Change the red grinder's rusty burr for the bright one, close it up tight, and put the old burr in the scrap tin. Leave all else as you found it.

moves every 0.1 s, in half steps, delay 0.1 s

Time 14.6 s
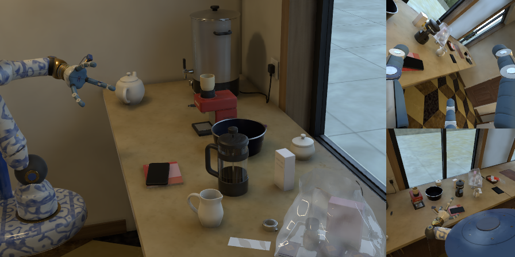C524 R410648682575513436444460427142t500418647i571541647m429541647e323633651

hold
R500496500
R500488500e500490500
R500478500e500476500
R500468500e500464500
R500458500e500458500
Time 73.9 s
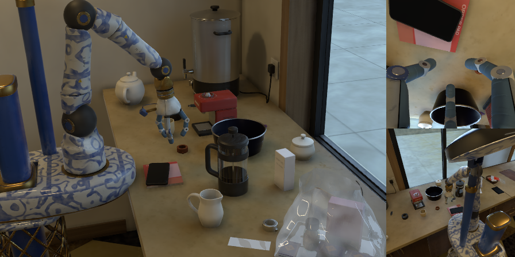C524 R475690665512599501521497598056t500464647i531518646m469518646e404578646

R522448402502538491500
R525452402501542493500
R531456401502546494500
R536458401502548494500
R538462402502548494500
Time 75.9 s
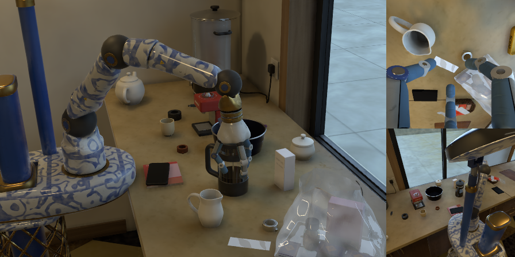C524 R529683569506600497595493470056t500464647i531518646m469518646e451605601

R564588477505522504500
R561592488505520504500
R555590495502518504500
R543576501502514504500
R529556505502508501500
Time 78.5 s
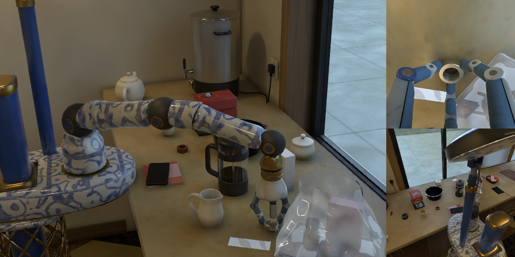C524 R547718566500600500585500447038t500474647i523514647m476514647e473642598

Rt500509496i490494495m511493495
R499498502
R499494502
R500488500
R500482500
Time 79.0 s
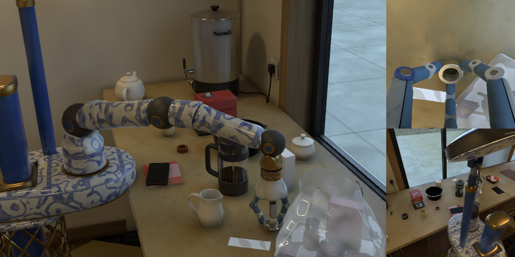C524 R547718566500600500585500447037t500474646i523513646m476514646e473642599

R500476500
R498470499
R498474499
R499486502
hold
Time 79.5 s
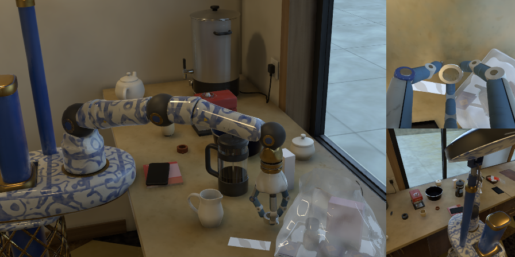C524 R547712566500600500585500447037t500474646i523513646m476514646e472639599

R500498500
hold
hold
R498472506498496499500
R496444512497492495500
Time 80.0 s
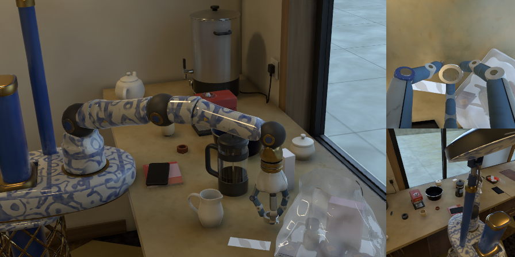C524 R547710566501600500585499448037t500474646i523513646m476514646e472638599

R492414522495486491500
R489402532494484488500e456400510
R489394545493482487500
R486394553493480484500
R484402559493478484500
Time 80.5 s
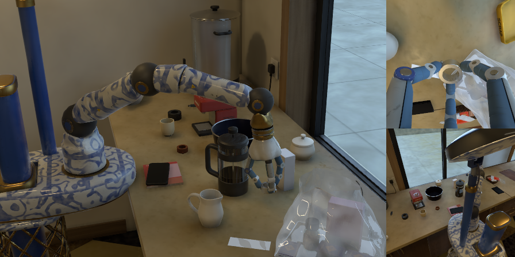C524 R545685575513599495591486461037t500474646i523513646m476514646e460612604

R483406566493476484500
R482410573493472484500
R480416576491472485500
R479420581490470484500
R479424586490466484500
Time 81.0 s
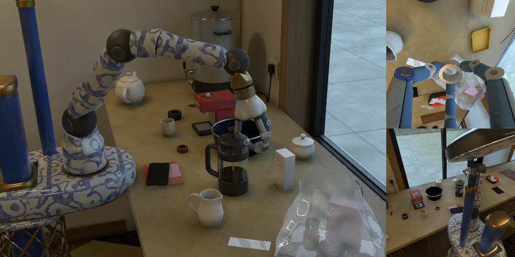C524 R540660596532595491594468490037t500474646i523513646m476514646e442592615

R477430589491464485500
R479436591490464487500
R478440595487460487500
R477442599487458487500
R475448598489458488500
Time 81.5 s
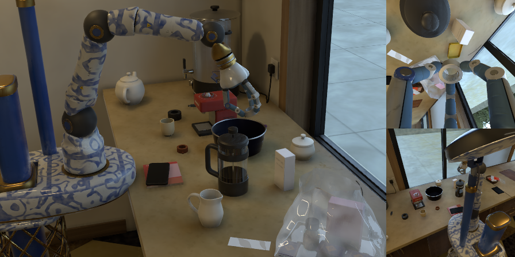C524 R535644621546589495586457527037t500474646i523513646m476514646e426582628

R475450601488456490500
R477456602486454492500
R477460602486452492500t500508497i491496496
R476464606485452493500
R475468608484452495500
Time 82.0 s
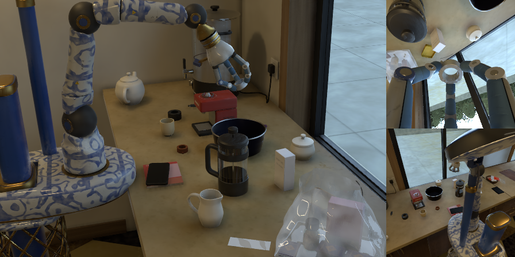C524 R529633649553585505563457565037t500474646i523513646m476514646e415578637

R475472608485454496500
R476476606487454497500
R478482608486454499500
R477486612484454500500
R478492611486458502500
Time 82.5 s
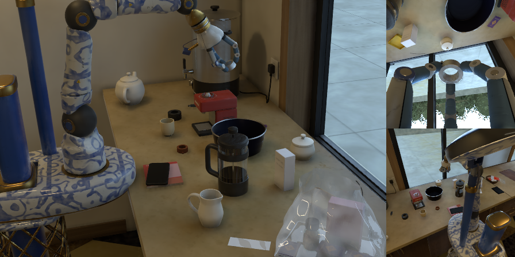C524 R523628678550585514529468590037t500474646i523513646m476514646e414578640

R477498612486458502500e540508491
R478504608485460503500
R478508608485462506500
R476518609487466507500
R478526611487468507500
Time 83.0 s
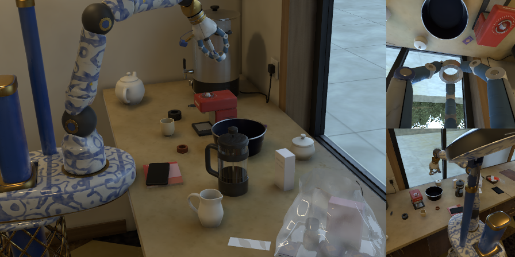C524 R516631708540590518498482598037t500474646i523514646m476514646e429582641

R479534606487470507500
R480542602485472509500
R481554597484472510500
R483564589485476509500
R483576581485478509500
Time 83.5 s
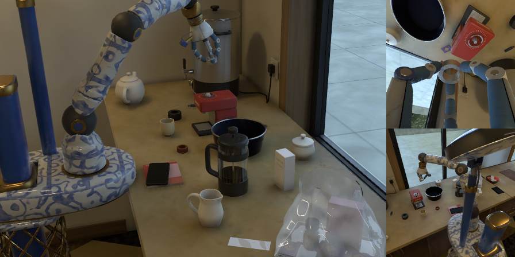C524 R512643731529595514476494597037t500474646i523514646m476514646e448593656

R486584571485480509500
R490594561485482509500
R491598549487482507500
R494588533491484505500i491495497m511493495
R497576520495488503500e525534517
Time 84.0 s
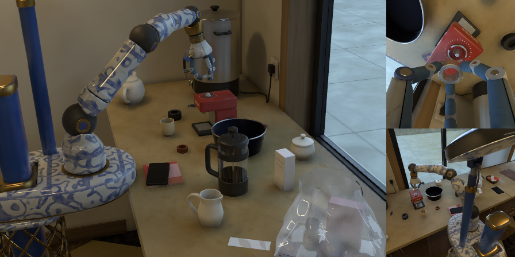C524 R509668746520598505460503592037t500474646i523514646m476514646e457606671

R498556509
R499538502499498502500
R500518500
hold
hold
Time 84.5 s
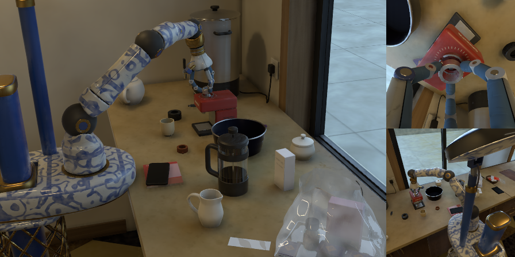C524 R508677747519598504458504590037t500474646i523513646m477513646e460610672

hold
R498498499
hold
R501500498502500501500
R504506498501498506500
R506510499501498506500
R504508498
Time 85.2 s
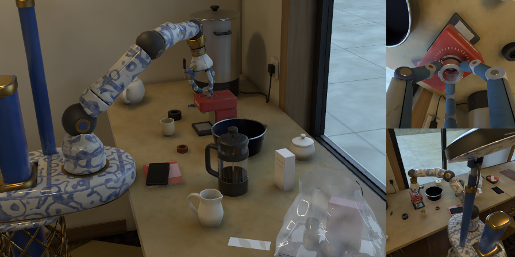C524 R509678747516599505457503590037t500474646i523513646m477513646e461611672

R500504497
R498504499
R497502500
R496500499
R496502499500498500500
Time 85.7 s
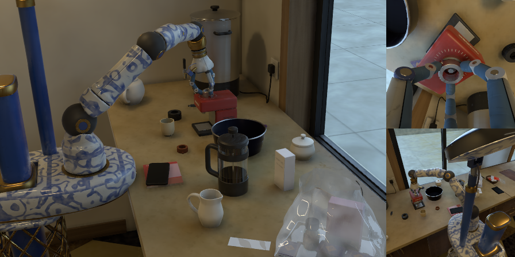C524 R508679747516599505457503590037t500474646i523513646m477513646e461611671

R496500499499492502500
R496500499499496502500
R497500500502512501500
R500500500502514504500
R500500500499502507500i492496497m512495495
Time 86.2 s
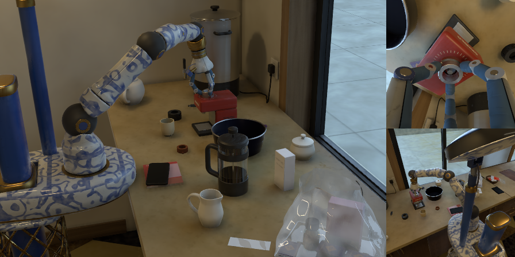C524 R508680747514599505460501591037t500474646i523513646m476513646e461611672

R503502500497494510500
R504502501496496512500
R504500501497498510500
hold
hold
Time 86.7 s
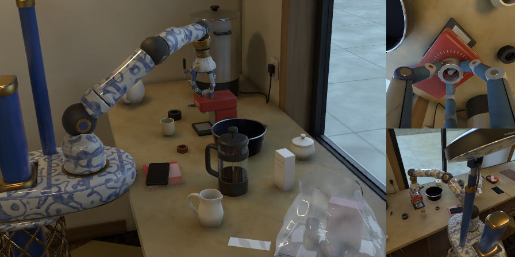C524 R509680747506600503457500590037t500474646i523513646m477514646e463616675

R498500499
hold
hold
R503500503499502507500
R504502501496502515500
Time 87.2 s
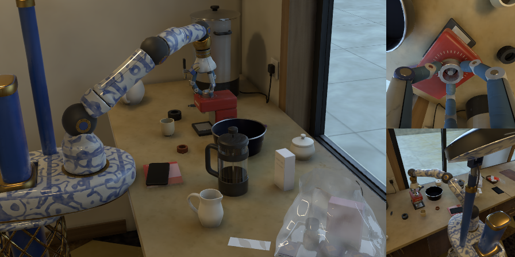C524 R509680747505600503457500590037t500474646i523513646m477514646e464617675

R504504501496500515500
R503504500497498510500
R501504498499500504500
R500504500
Ri489496496m509493496
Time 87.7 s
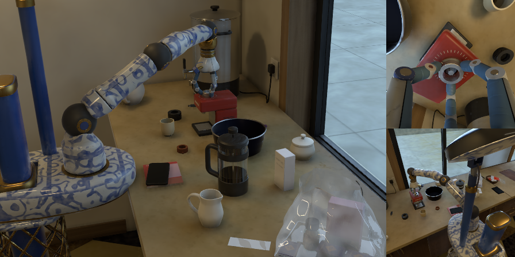C524 R509681747497600501457498590037t500474646i524513646m477514645e465622679

hold
R500504500t500506498i492497497m507495497
Rt500502499i497499499m503498499
Rt500499500i501500500m500501500
Rt500499500i501501500m499501500
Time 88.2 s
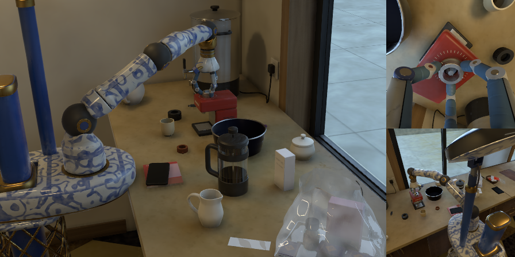C524 R509681747497600501457498590039t500473646i525514646m477514644e465622679

Rt500498500i501501500m498501501
Rt500498500i502501500m497502501
Rt500493500i505503500m493504501
Rt500491500i506504500m489506502
Rt500493500m492504501
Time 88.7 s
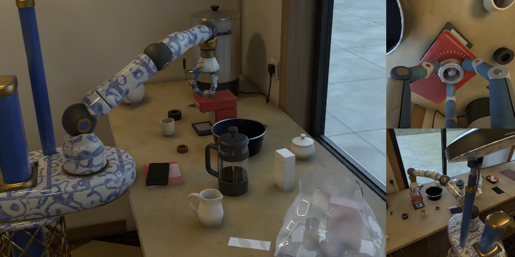C524 R509681747497600501457498590052t500466646i530517646m471518645e465623680

Rm497501501
hold
hold
R496478502501498498500t500494500i505503500m495503500
R488460511505496494500t500488500i510506500m490506500
R466458529517490483500
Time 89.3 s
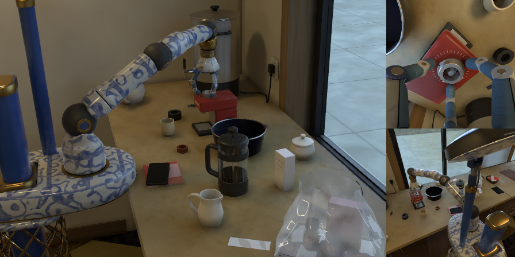C524 R508677748499600502456498590068t500457646i536521646m464521646e464620679

R443468549528482474500
R425480558535472466500
R419498566536464465500e466434447
R418516567528456469500m499500500e475460470
R423532567519450474500
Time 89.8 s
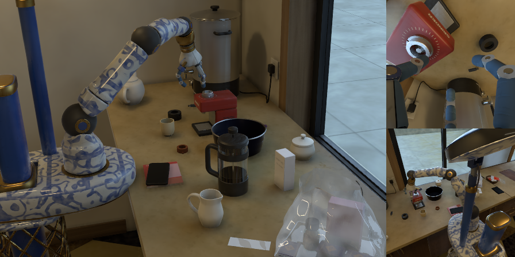C524 R491674764521593531432491573081t500451646i542524646m458525646e456603667

R430548564502448481500
R437562559489448488500
R449576554473452499500
R459586544461456507500
R471594536456464513500
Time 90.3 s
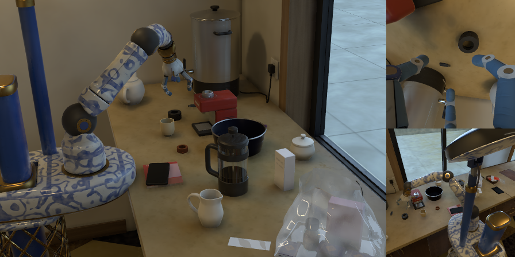C524 R477689778515595528408503540081t500451646i542524646m458524646e457616683

R480592525456472516500
R487578513466482514500
R492556507478490508500
R499530502489494504500
R502510501497498500500
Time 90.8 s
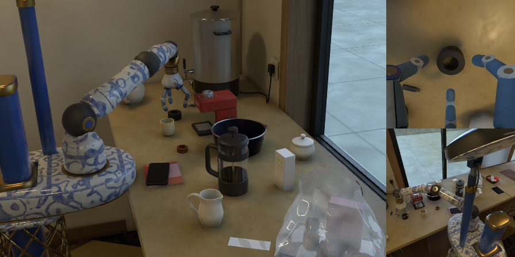C524 R472709781500600500402500520082t500451646i542524646m458524646e452639703

hold
hold
hold
R500498500
hold
R500496500
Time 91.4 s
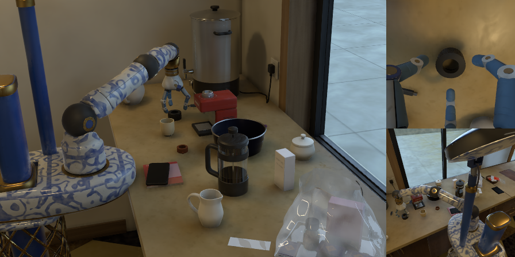C524 R473709782500600500402500520082t500451646i542524646m458524646e452638703

hold
hold
hold
R500518500t500501500i498499500m501499500
R501536498t500505500i494497500m506496500
R501540498t500502500i498499500m502499500
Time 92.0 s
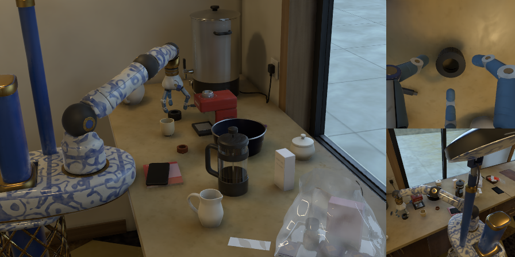C524 R472712782500600500402500520080t500452646i541524646m458524646e453640703

R501534498t500503500i497498500m503498500
R500520500t500501500i501500500m500501500
R500506500
Ri501501500
hold
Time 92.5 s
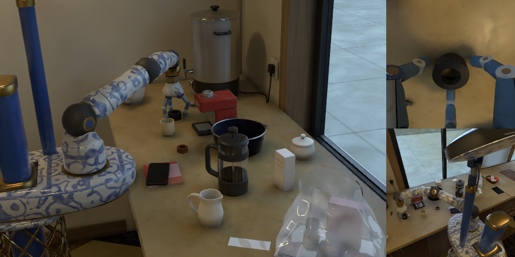C524 R473717781500600500402500520074t500455646i539523646m461523646e453642703

Rt500503500i497499500m502498500
Rt500508500i493496500m507495500
Rt500512500i490494500m510494500
Rt500512500i490494500m510494500
Rt500511500i490494500m510494500
Rt500502499i496497499m503498499
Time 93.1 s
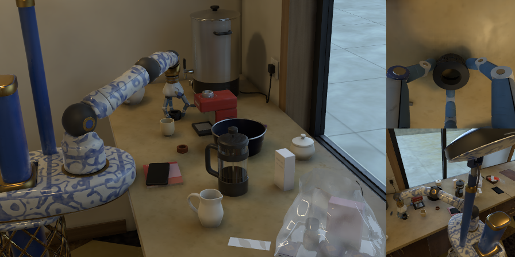C524 R473717781500600500402500520055t500465648i532519648m469518647e453641703

Rt500506497i490493496m508495496
Rt500510496i486490494m513492495
Ri487491495m513493496
R500496500m512494496
R500494500
R498486499
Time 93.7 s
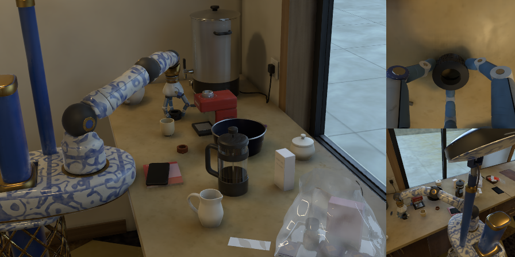C524 R473717782500600500402500520054t500465646i531518646m470517646e453641703

R498480499
R500472500
R500472500
R500480500
hold
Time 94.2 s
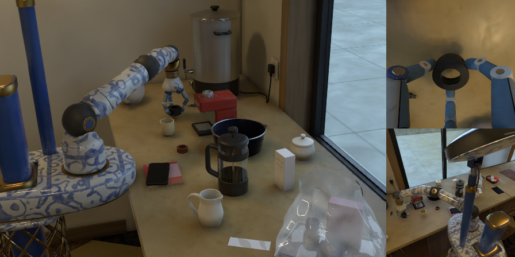C524 R473711782500600500402500520054t500465646i531518646m470517646e452639703

hold
hold
hold
R503472497509498495500e519470474
R506442492519496489500
R512414482533492481500
